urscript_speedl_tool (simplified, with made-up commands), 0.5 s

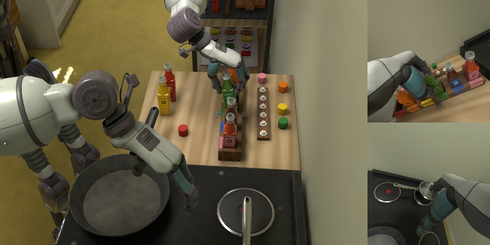R -84 759 570, 0 100 0, 83 0 -55, 119, tips 21 -14 152, 30 130 154, 6 130 155. L 95 940 1082, 9 99 -11, -99 10 8, 34, tips 21 -29 153, 34 -83 155, 9 -84 154. Base. Camera 1084, -4 71 70, 100 5 0

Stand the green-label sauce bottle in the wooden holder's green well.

right: speedl(in_tool([0.000, 0.000, 0.000, 0.00, 0.00, 0.00]), a=5)
right: rq_move(0)
right: set_thumb([0.000, 0.000, 0.000])
right: set_index([0.000, 0.000, 0.000])
right: set_middle([0.000, 0.000, 0.000])
left: speedl(in_tool([0.013, -0.017, 0.066, -0.19, -0.16, -0.01]), a=5)
left: rq_move(212)
left: set_thumb([0.000, 0.000, 0.000])
left: set_index([0.000, 0.000, 0.000])
left: set_middle([0.000, 0.000, 0.000])
set_base([0.000, 0.000, 0.000])
